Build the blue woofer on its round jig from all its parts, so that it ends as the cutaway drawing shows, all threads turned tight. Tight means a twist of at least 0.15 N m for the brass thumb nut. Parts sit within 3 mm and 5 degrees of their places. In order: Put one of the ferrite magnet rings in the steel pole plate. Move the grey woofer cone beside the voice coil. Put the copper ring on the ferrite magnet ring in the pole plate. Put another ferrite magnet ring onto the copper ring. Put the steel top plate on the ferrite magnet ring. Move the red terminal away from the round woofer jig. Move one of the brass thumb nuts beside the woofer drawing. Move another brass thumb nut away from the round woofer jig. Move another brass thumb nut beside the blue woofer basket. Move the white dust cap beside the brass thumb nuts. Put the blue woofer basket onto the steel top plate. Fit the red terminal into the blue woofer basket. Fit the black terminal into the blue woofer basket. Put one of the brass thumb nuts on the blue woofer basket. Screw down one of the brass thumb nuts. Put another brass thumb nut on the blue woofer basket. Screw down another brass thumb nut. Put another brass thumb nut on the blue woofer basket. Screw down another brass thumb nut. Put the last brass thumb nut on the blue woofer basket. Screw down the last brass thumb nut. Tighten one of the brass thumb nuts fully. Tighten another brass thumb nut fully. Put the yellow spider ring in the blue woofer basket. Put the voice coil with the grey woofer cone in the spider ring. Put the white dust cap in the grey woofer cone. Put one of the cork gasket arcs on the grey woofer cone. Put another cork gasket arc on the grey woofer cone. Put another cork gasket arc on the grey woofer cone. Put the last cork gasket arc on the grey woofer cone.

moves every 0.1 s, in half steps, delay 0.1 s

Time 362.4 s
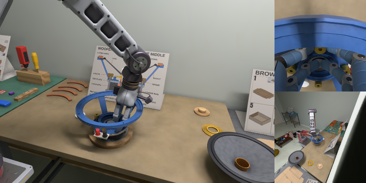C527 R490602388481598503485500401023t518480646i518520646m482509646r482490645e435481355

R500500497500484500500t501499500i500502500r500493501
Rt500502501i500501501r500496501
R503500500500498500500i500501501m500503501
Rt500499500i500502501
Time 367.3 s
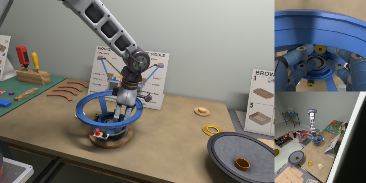C527 R489602388481598501497500400018t518483647i518518647m482517646r482483647e435481356

Rt501500500m500495500r500505500
Rt500499500m500495500r500505500
Ri500499499m500495500r500506500
Rm500495500r500506500
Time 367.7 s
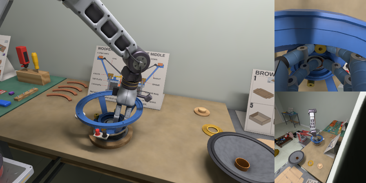C527 R489602388481598501497500400019t518483647i518518647m482511647r482489647e435481356

Rm500495500r500506500
Rm500495500
Rt500514494i500481492m500483491r500517490
Rt500526487i500464480m500467477r500533476
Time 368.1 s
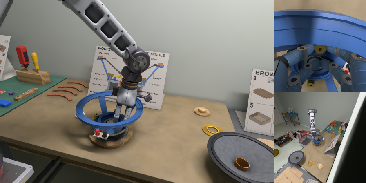C527 R489602388481598501497500400018t518483647i518518647m482507647r482494647e435481356

Rt500534479i500454467m500458463r500543462
Ri500455468m500459465r500542464
Ri500455468m500459466r500542465
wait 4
R500496500
hold
hold
R500496500498516499500
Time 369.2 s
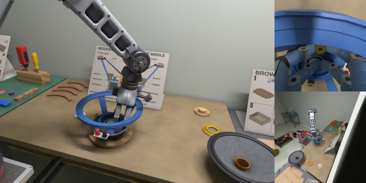C527 R489603388481598501497500400013t518486645i518516646m482505645r482496645e435481356

R500496503498532499500
R499496504500538500500
R499496504500540500500
R502496504500540500500
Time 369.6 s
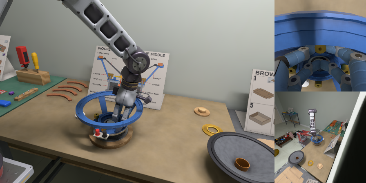C527 R489602389481598504477500403013t517486645i518515646m482505645r482496645e435481355

R505498504500538500500
R504498501500524500500
hold
hold
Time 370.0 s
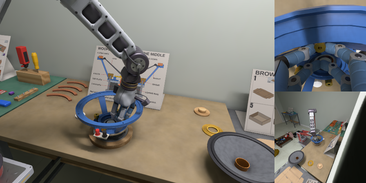C527 R489602389482598508457499410012t516486645i518514645m482505645r482496645e435480355

Rt502525487i499465479m500467477r500534476
R504496498500500497500t501509497i500487495m500487494r500513494
R504496498500496497500t500499500i500500501m500499500r500501500
R502496497501488498500i500501500m500500499r500499500
R501498496500470500500t500500499m500500499
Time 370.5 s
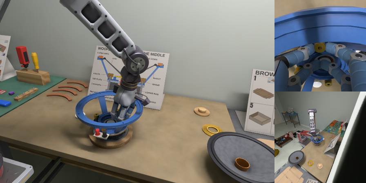C527 R489602389483598508459500409017t516484646i518516647m482507646r482494646e434480354

R500500493500456500500i500499499m500500499r500500499
R500502493500450500500t500499499i500501499m500502499r500498499
R499500494500454500500t501495500i500505499m500507500r500493500
R500502497500470500500t502494500i500506500m500511501r500490500
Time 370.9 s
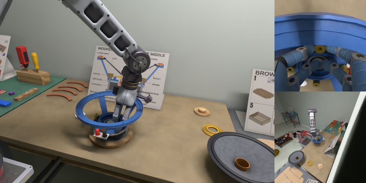C527 R489602388481598502488500401020t516482646i518518646m482508645r482492646e435480355

Ri500504501r500489501
Rt501499501i500501501m500506501
Rt500502501
Rt500503500m500502500
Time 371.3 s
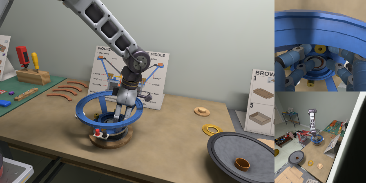C527 R489602388481598501497500400029t518477646i518522646m482518646r482481646e435481356

hold
Rt500501500
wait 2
Rt500503500i500497500m500497500r500503500
Rt500505500i500495500m500496500r500505500
Rt500505500i500495500m500496500
Rt500505500i500495500m500496500r500505500
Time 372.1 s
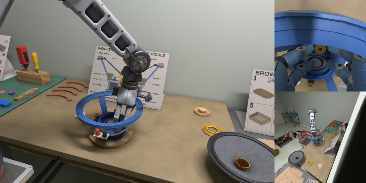C527 R489602387481598501497500400021t518483647i518520647m482518646r482483647e435481356

Rt501500500i500495500m500496500r500505500
Rt500499499i500500499m500496500r500505500
Ri500500499m500495500r500505500
Rm500495500r500505500
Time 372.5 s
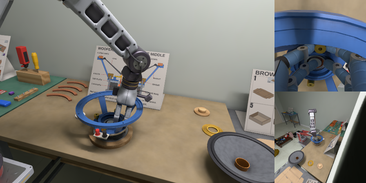C527 R489602387481598501497500400018t519483647i518517647m482513646r482488647e435481356

Rm500495500r500505500
Rm500495500r500505500
Rm500495500
Rt500512495i500482493m500483491r500517490
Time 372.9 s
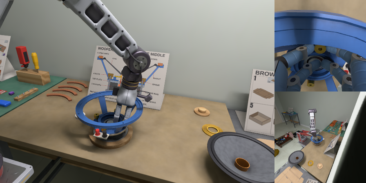C527 R489602387481598501497500400019t518483646i518518646m482508647r482494647e435481356

Rt500524488i500465481m500467477r500533476
Rt500532481i500455469m500458464r500543463
hold
Rt500531481m500459466
Rr500542465
R499500502500508500500
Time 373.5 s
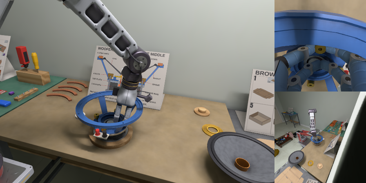C527 R489602387481598501497500400013t518486645i518515645m482505645r482496645e435481356

R500500503500524500500
R499498504500534500500
R501498506500538500500
R501500506500540500500
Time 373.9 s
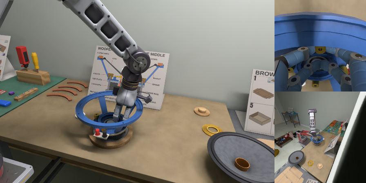C527 R489602388481598503483500401013t517486645i518515645m482505645r482496645e435481355

R501500506500540500500
R500498503500532500500
hold
R503498500
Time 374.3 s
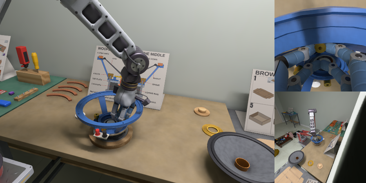C527 R489602389482598508459500409012t517486645i518515645m482505645r482496645e435480355

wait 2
Rt501516492i500475488m500476486r500524485
Rt501500500i500499500m500499500r500501500
Rt500499500i500500501m500501500r500499500
Ri500500499
Rt500500499i500500499m500500499r500500499
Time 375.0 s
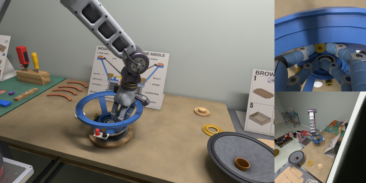C527 R489602389482598508457500410017t517484646i518517646m482507646r482494646e435480354

hold
Rt500497500i500503500m500503500r500497500
Rt500496500m500503500r500497500
Rt500497500
Rt501498500m500505500r500495500
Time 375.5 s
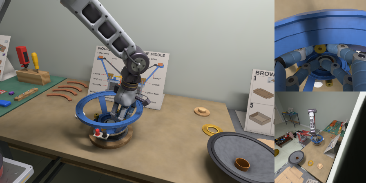C527 R489602389482598508457500410024t517480645i518520646m482510646r482491646e435480354

R498494499500498497500t501499501m500509500r500491500
R497480500498496493500t501500502i500499501m500508501r500491501
R493464500494486485500t501501501m500506501r500493501
R487448500489470472500
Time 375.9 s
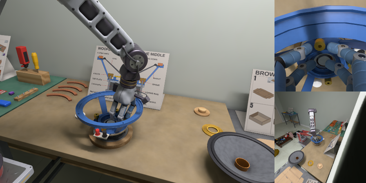C527 R489600389486599507459500409025t518479647i518520647m482518646r482483646e433479354

R489434502489468472500
R499420504
R528428509498496496500
R560448517i500501500
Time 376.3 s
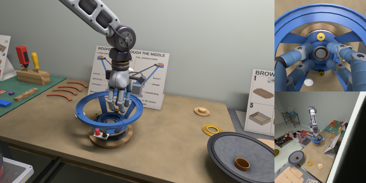C527 R488585389500600500474500403024t519480646i518519647m482519647r482480647e420473351

R570474520
R556486515
R534492508
hold
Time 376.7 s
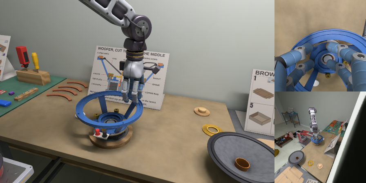C527 R501579393500600500474500403025t519480646i518520647m482519647r482480647e425475353

R503500502
hold
hold
B500495500
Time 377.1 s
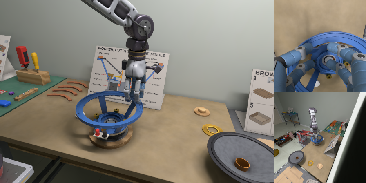C527 R502579393500600500474500403025t519480646i518520647m482519647r482480647e426476354

B500484500
B500468500
B500454500
B500447500
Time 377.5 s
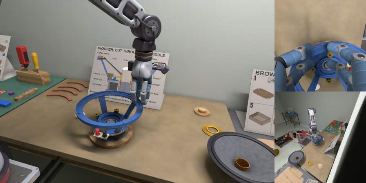C527 R510579391500600500474500403025t519480646i518520647m482519647r482480647e432476352

B500448500
B500456500
B500469500
hold
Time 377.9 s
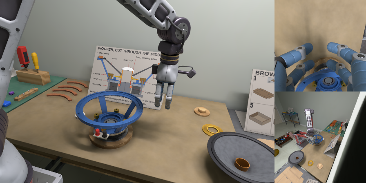C527 R530579386500600500474500403025t519480646i518520647m482519647r482480647e453476347

hold
hold
hold
hold
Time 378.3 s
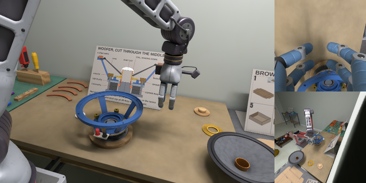C527 R531579385500600500474500403025t519480646i518520647m482519647r482480647e456476346

hold
R515506504t500498500i500502500m500502500r500498500
R536512509t500495500i500505500m500506500r500494500
R567524517t500492500i500508500m500509500r500491500
R589532524t500491500i500510500m500510500r500490500
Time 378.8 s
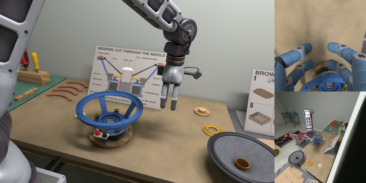C527 R534580386500600500474500403029t519477646i518522647m482522647r482478647e459477347

R606544529t500493500
R608548529m500504500
R608556529m500502500
R606558529
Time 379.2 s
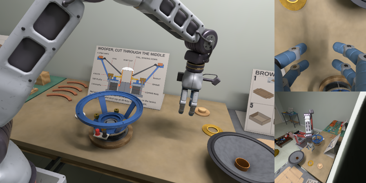C527 R555588392499600499474499403047t519468646i518532647m482531647r482469647e476491354

R606562529
R601564528
R595566526
R588564523
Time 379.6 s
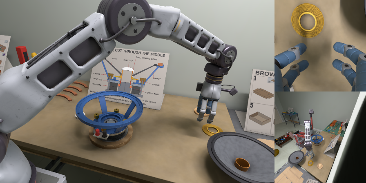C527 R576601398499600499474499403048t519468646i518532647m482532647r482468647e494512361

R559556514
R528542509
R509520504
hold
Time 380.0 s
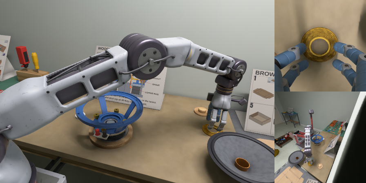C527 R589612401500600499474499403048t519468646i518532647m482532647r482468647e504533364

hold
hold
hold
hold
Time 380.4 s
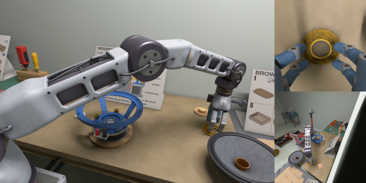C527 R589613402500600500474500403048t519468646i518532647m482532647r482468647e504534364

hold
R497500500
hold
hold
hold
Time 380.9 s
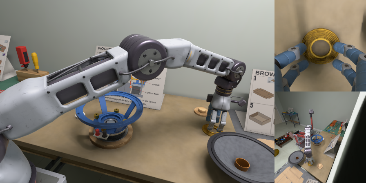C527 R589613402500600500474500403048t519468646i518532647m482532647r482468647e504533364

R501510498
R502522497500502500500
R502526497
R502522497
R501512498
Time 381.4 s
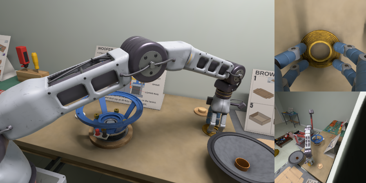C527 R589617401500600500473500404048t519468646i518532647m482532647r482468647e505535364

hold
hold
Rt500503500i500496500m500496500r500504500
Rt500505500i500495500m500495500r500505500
Ri500495500m500495500r500505500
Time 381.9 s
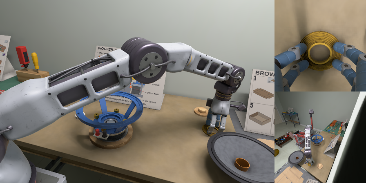C527 R589618401500600500473500404045t519469646i518531647m482530647r482470647e505535364

Rt500505500i500495500m500495500r500505500
Rt500505500i500495500m500495500r500505500
Rt500505500i500495500m500495500r500505500
Rt500505500i500500499m500495500r500505500
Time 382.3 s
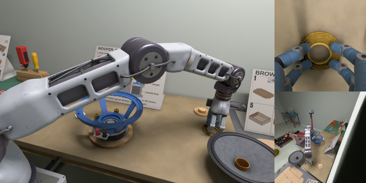C527 R589618401500600500473500404034t519476646i518526647m482524647r482476647e505535364

Rt500500501i500501500m500495500r500505500
Rt500499500m500495500r500505500
Rm500500499r500505500
Rr500506500
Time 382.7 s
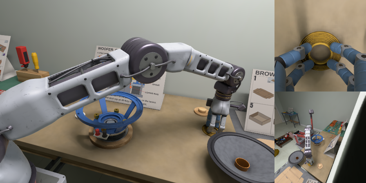C527 R589618401500600500473500404033t519477647i518526647m482521647r482479647e505535364

Rt500505499i500495499m500494498r500505498
Rt500508498i500490497m500489497r500509496
Rt500509498i500489497m500487497r500510496
Rt500507498i500489497m500486496r500512496
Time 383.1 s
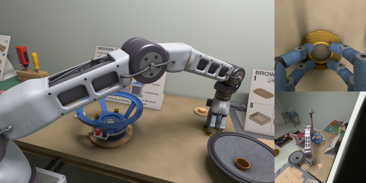C527 R589618401500600500473500404027t519481646i518524646m482520646r482481647e505535364

Rt500507497i500488496m500485495r500513495
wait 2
Rt499507498i500489497m500488496r500511496
R502500501i500488496m500486495r500513495
R502492501
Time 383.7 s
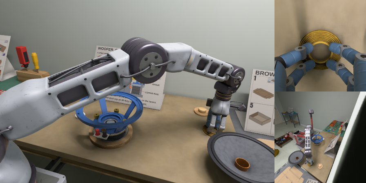C527 R589618401500600500473500404027t519481646i518524646m482519646r482482646e505535364

R500482500t499505499i500492498m500490497r500508497
R500472500
R500470500
R500480500
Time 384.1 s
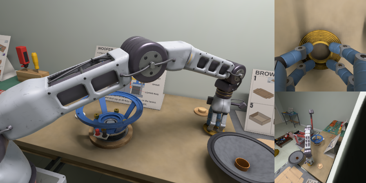C527 R590615401500600500473500404027t519480646i518523646m482519646r482482646e505534364

R500492500
hold
hold
R486494499502498501500
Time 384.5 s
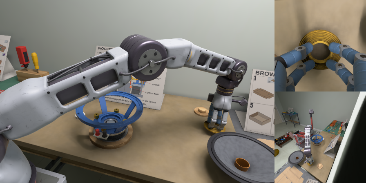C527 R590612401500600500473500404027t519480646i518523646m482519646r482482646e504533364

R470486497502496501500
R444470495500492500500
R422460494500488500500
R400446493500486500500
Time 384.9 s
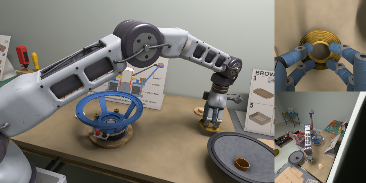C527 R581609401500600500477500403027t519480646i518523646m482519646r482482646e500524363

R390444490500484500500t499507497i500490497m500489496r500511496
R386442489500484500500t499508497i500489496m500487495r500512495
R386444489499484502500i500488496r500513495
R387444491499484502500
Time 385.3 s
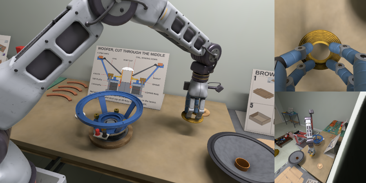C527 R559597398501600501488501401027t519480646i518523646m482519646r482482646e484499359

R386444492499484502500
R386444492499484502500
R384446491499484502500
R383454490500484503500
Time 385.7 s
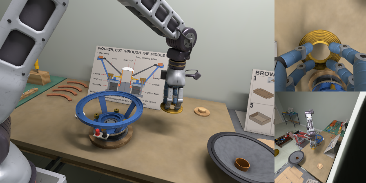C527 R535586396501600500500500400027t519480646i518523646m482519646r482482646e465483354

R384468491500484503500
R396484492499484502500
R413494493499488502500
R438500496500490503500t499507498i500490497m500489496r500511496
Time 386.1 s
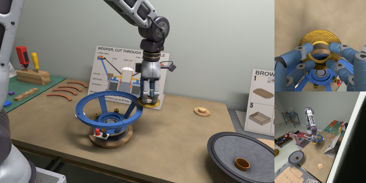C527 R512580394501600500512500401027t519480646i518523646m482519646r482482646e446472346

R452500497500492503500t499506498i500492498m500490497r500509497
R441500496499492502500t499505498m500491497
R420502493500490500500
R408520493500488500500
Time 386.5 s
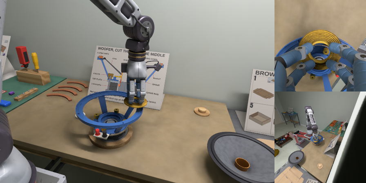C527 R499580393500600500518500402027t519480646i518523646m482519646r482482646e438469343

R408542493500486500500
R419564495499488502500
R435572494500492503500t499506498i500491497m500490496r500510496
R461562496502494501500t499507498i500490497m500488496r500511496
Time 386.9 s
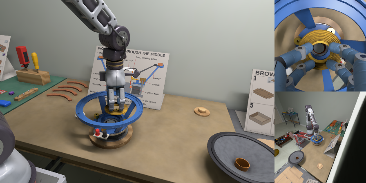C527 R481590392500600500526500404027t519480646i518523646m482519646r482482646e430467340

R481540498t499508497i500488496m500487495r500513495
R496520499t499507498i500490497m500489496r500511496
Rt499505498i500493498m500491497r500508497
hold
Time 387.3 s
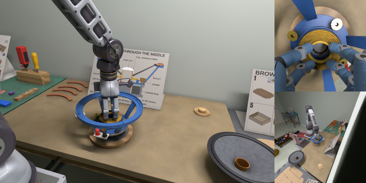C527 R478598391500600500528500404027t519480646i518523646m482519646r482482646e432468343

hold
R500502503
R500504503
R499510502
R500516500
